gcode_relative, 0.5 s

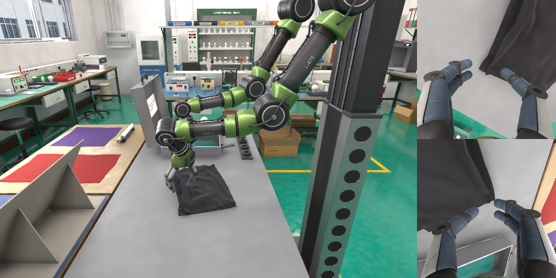R 599 -73 95, 38 8 -92, 92 12 38, 26, tips 0 -22 145, 12 21 147, -12 21 146. L 565 186 102, 13 2 -99, -85 -51 -12, 51, tips 0 35 146, 12 -33 147, -12 -33 147. Base. Camera 449 1000 634, 1 -92 -39, -100 -1 -1

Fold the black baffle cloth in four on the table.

T1 G91 G1 X-91.1 Y-30.6 Z-17.9 A-0.1 B12.4 C-23.9 S15.9
T1 M100 (thumb) 0.0 3.8 -0.7
T1 M100 (index) 0.0 -3.5 -0.6
T1 M100 (middle) 0.0 -2.9 -1.0
T2 G91 G1 X7.7 Y-49.5 Z-6.7 A-1.3 B3.2 C31.9 S51.1
